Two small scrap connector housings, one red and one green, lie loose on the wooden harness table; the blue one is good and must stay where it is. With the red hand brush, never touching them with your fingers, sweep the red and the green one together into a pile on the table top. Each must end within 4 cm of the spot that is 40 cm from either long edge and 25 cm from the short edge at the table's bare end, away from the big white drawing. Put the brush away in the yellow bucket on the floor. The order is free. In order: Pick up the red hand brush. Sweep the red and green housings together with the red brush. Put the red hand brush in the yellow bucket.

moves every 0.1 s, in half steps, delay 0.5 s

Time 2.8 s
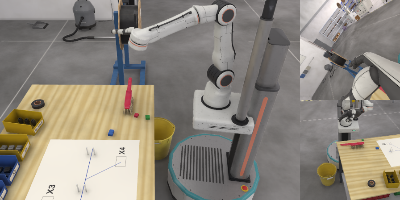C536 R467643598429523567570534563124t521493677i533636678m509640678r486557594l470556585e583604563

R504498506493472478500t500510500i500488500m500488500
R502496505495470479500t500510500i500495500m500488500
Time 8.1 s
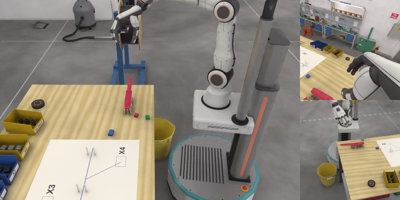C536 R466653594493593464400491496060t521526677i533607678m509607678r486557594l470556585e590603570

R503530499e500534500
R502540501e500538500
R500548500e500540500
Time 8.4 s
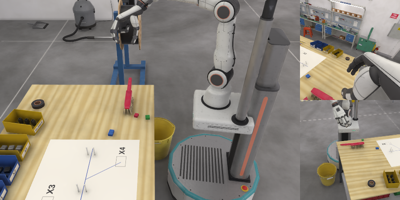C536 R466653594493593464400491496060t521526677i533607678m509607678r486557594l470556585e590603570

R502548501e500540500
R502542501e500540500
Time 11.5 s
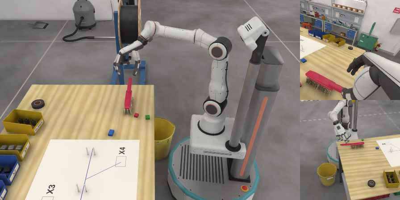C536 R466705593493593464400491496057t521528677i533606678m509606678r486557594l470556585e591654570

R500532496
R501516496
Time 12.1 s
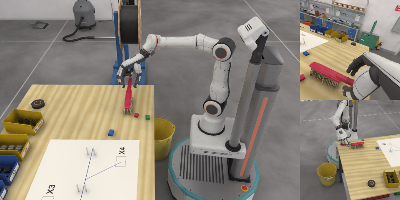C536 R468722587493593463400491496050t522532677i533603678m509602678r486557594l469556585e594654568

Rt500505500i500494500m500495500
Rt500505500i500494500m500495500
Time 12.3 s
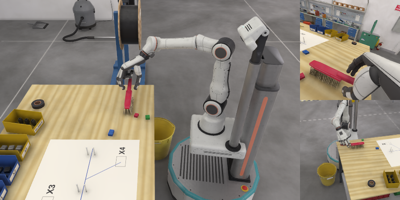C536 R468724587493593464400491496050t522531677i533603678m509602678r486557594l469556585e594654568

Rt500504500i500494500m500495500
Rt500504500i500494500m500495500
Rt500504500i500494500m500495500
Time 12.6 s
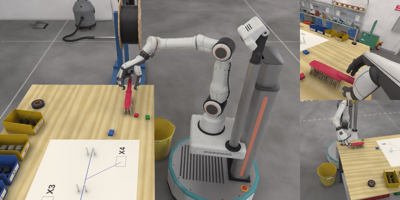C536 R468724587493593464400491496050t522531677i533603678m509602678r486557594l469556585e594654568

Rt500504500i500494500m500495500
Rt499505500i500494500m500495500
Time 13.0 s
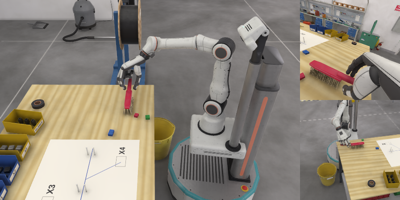C536 R468724587493593464400491496039t522536677i533596678m509597678r486557594l469556585e594654568

Rt500505500i500496500m500495500
Rt500500499i500499499m500495500
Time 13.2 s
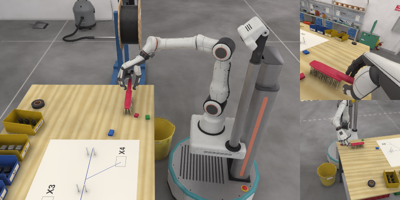C536 R468724587493593464400491496032t522539677i534592678m509593678r486557594l469556585e594654568

Rt500500499m500495500
Rt501508498i499494498m500498499
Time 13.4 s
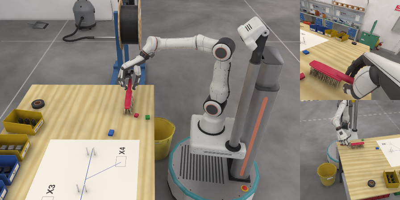C536 R468724587493593464400491496025t521542677i534587679m509589678r486557594l469556585e594654568

Rt502519495i498489497m500496497r500500497l501500497
Rt502528492i498486496m499491495r500500496l501501496
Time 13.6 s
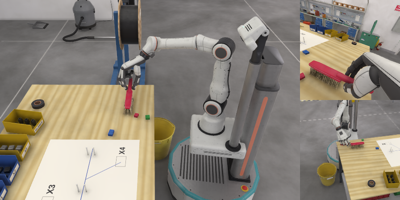C536 R468724587493593464400491496021t521543677i534585679m509586678r486557594l469556585e594654568

Rt502529491i497484495m499489495r500500496
Rt503528491r500500496l501501496
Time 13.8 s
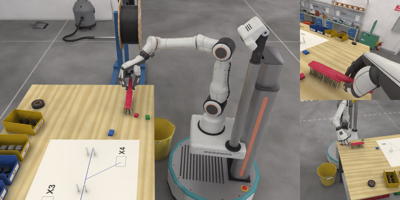C536 R468724587493593464400491496020t521543677i534585679m509584678r486557594l469556585e594654568

Rr500500496
Rr500500496l501501497
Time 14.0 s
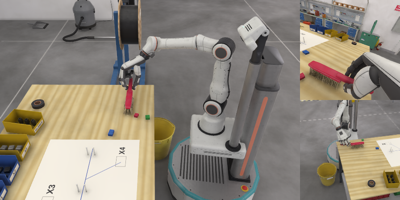C536 R468724587493593464400491496019t521544677i534584678m509583678r486557594l469556585e594654568

Rr500501496l500501497
hold
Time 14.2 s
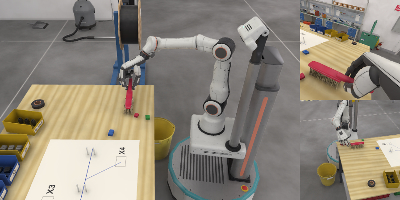C536 R468724587493593464400491496017t521545676i534584678m509583678r486557590l470556582e594654568

R499490502499500497500r499501496l500501497
R499476502495498496500
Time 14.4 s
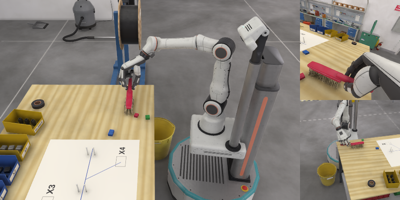C536 R468724587493593463400491496016t521546677i534584679m509583678r486557588l470557579e594654568

R499458502491498495500r499501497l500501497
R501448503488498493500
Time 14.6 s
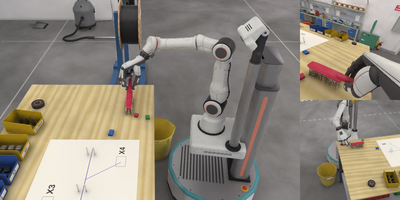C536 R468724587493593463400491496016t521546677i534584679m509583678r486557586l470557578e594654568

R500450504489498496500r500502498
R499464504491500497500
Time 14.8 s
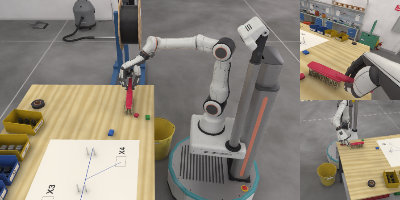C536 R468724587493593463400491496016t521546677i534584679m509583678r486558584l470558576e594654568

R500482500
hold
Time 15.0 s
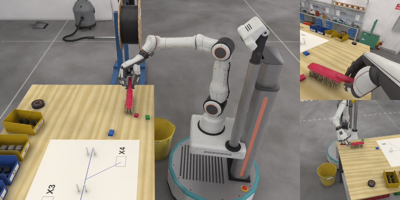C536 R468721587496592461400493495016t520546677i534584679m509583677r486558582l469559574e592654569

hold
hold
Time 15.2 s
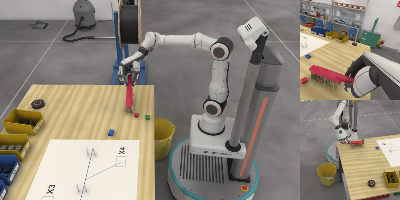C536 R468715587498590457400495495016t520546677i534583679m508583677r486559580l469559573e591654570

R515498493497496501500
R534498483496494500500
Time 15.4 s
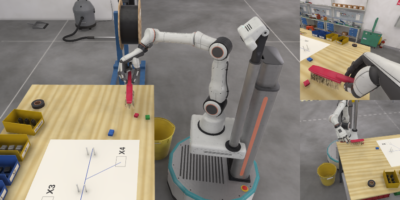C536 R468712587499589455400496495016t520546677i534583679m508583677r486560580l469559572e590654570

R559496469495490502500
R580496457495488502500
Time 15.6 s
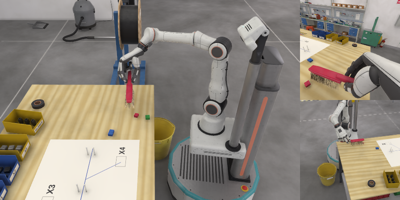C536 R468712587499589455400496495016t520546677i534583679m508583677r486560580l469559572e590654570

R592498453495486502500
R595500450495484502500
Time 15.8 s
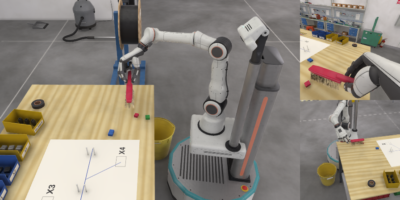C536 R469712587499589455400496495016t520546677i534583679m508583677r486560580l469559572e591654570

R591506451496484500500
R580516457496484500500
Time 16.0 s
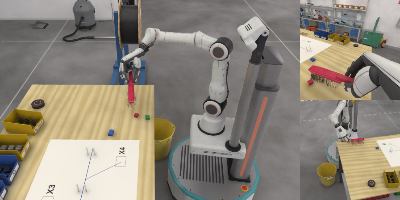C536 R473712584500589454400496492016t520546677i534583679m508583677r486560580l469559572e595654567

R548538473
R516556487497494497500
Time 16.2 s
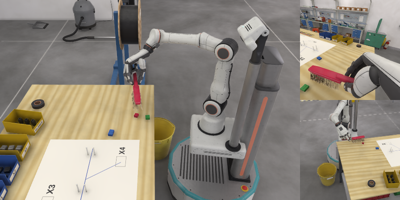C536 R480712581500588453401494489016t520546677i534583679m508583677r486560580l469559572e599654565

R478544490
R453522489497500497500
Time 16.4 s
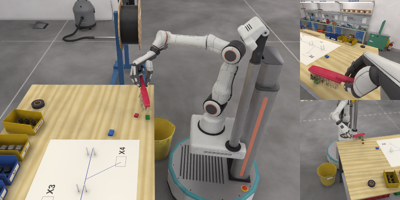C536 R493712573501588452402491482016t520546677i534583679m508583677r486560580l469559572e610655557

R439508486498508499500t506528491r500501499
R433504484499514502500
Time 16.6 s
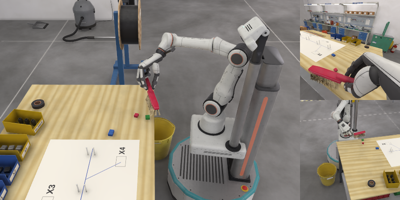C536 R499714570502588452403490478016t520546677i533583679m508583677r486560580l469559572e613656555

R433500486499520502500
R430500487499528502500
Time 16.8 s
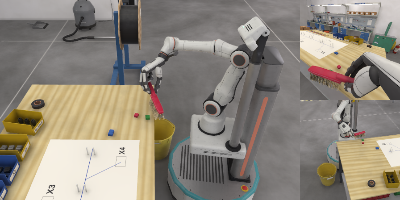C536 R501721568504587451403491476016t520545677i533583679m508583677r486560580l469559572e612656556

R427498490499534504500
R424496491499536504500
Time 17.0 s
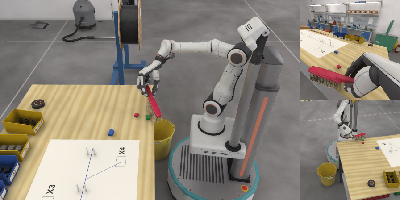C536 R495723566504587451403492477016t520546677i533583679m508583677r486560580l469559572e609655559

R424496497499538504500
R425496500500540504500
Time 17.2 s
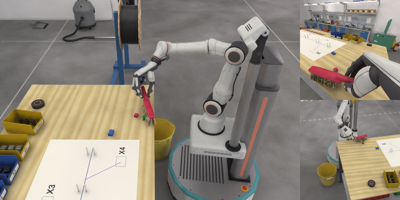C536 R487724565502587451402492482016t520546677i534583679m508583677r486561579l469559572e607654561

R426496504500540504500
R428498509500538504500
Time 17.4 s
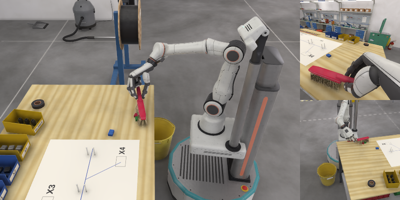C536 R479724563497587451401493493016t520546677i534583679m508583677r486561579l469559572e606654563

R431498513500536504500
R435496514500534504500
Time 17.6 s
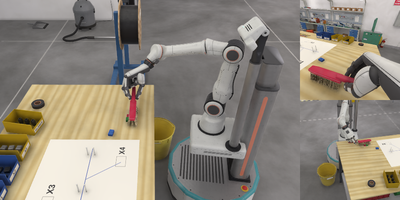C536 R471724562491587451400493505016t520546677i534583679m508583677r486561579l469559572e604654564

R440496518500532504500
R439496520500530504500
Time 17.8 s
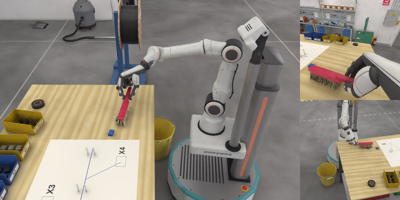C536 R464724563485587453402492516016t520546677i534583679m508583677r486561579l469559572e603654565

R437496526502530505500
R438496528503528503500
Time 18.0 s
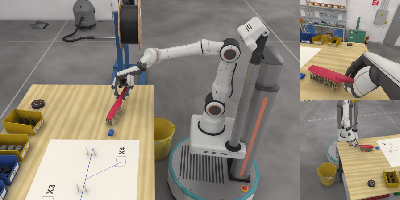C536 R454724564477587456406492533016t520546677i534583679m508583677r486561579l469559572e598654566

R450496526501522503500
R462496522500516504500
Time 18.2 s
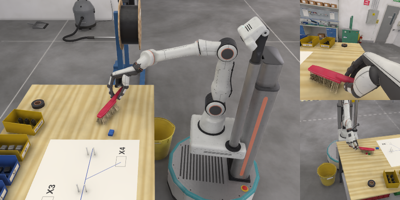C536 R448724565473587458409492541016t520546677i534583679m509583677r486561579l469559572e596654567

R482496515500510504500
hold
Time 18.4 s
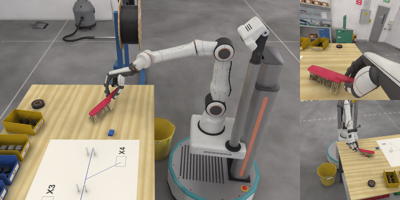C536 R440724569468587463416491553016t520546677i534583679m509583677r486561579l469559572e589654568

hold
hold
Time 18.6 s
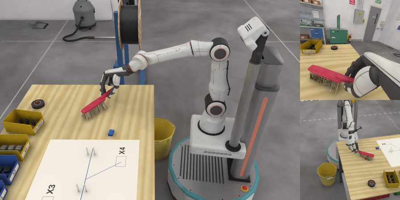C536 R433724572464587467421491561016t520546677i534583679m509583677r486561579l469559572e584654568

hold
hold
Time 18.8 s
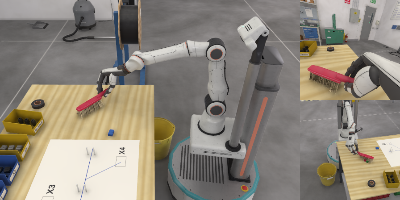C536 R429724574462587468424490565016t520546677i534583679m509583677r486561579l469559572e582655568

hold
R501496503
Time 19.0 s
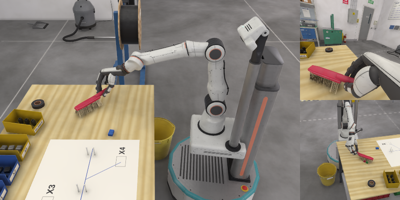C536 R429724574461587469425490565016t520546677i534583679m509583677r486561579l469559572e582655568

hold
hold
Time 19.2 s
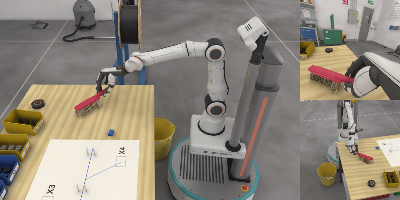C536 R429724574461587469425490565016t520546677i534583679m509583677r486561579l469559572e582655568

hold
R506482496
R513462494
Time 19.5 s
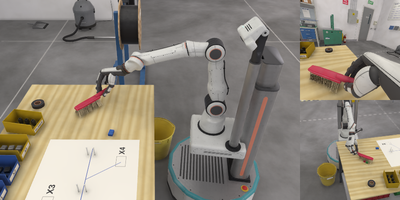C536 R429724574461587469425490565016t520546677i534583679m509583677r486561579l469559572e582655568

R524432498
R534418511501502498500
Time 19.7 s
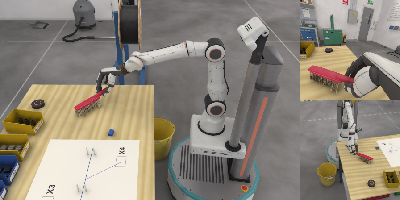C536 R429724574461587469425490565016t520546677i534583679m509583677r486561579l469559572e582655568

R543438544501502496500
R548470578500502494500
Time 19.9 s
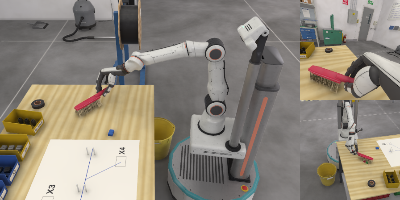C536 R429724574461587469425490566016t520546677i534583679m509583677r486561579l469559572e583655568

R550488595501504492500
R548492599503504493500
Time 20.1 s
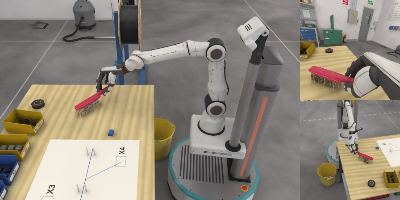C536 R431719574461587469425490566016t520546677i534583679m508583677r486561579l469559572e586654568

R548494601503504493500
R548494599501504492500
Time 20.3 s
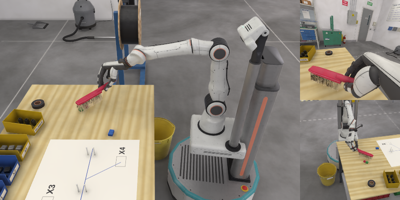C536 R435710576461587471426490566016t520546677i534583679m509583677r486561579l469559572e590654568

R549492597501504492500
R548492599503504493500
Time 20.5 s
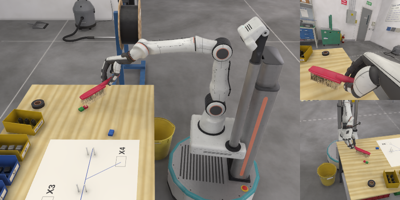C536 R439709583463588471426491567016t520546677i534583679m509583677r486561579l469559572e592654568

R547494598503504493500
R547494598503504493500
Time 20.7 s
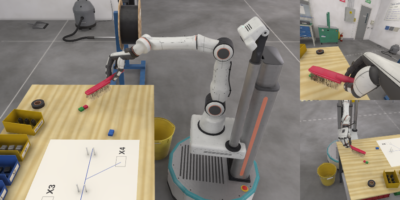C536 R446708596466590473427493568016t520546677i534583679m509583677r486561579l469559572e594654567

R547496597503504493500
R547496597503504491500
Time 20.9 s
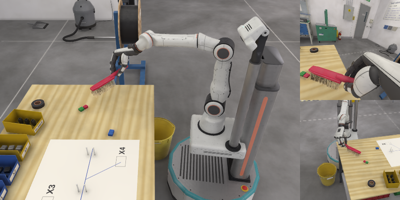C536 R451707607468591474428495569016t520546677i534583679m509583677r486561579l469559572e594654567

R548498595503506491500
R548504595503506491500
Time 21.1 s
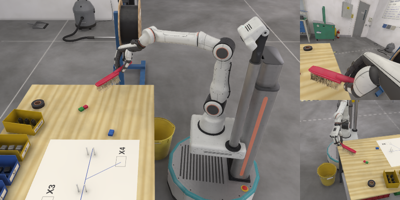C536 R457707618470592475428496570016t520546677i534583679m509583677r486561579l469559572e593654568

R551514592503506491500
R553526588504506489500
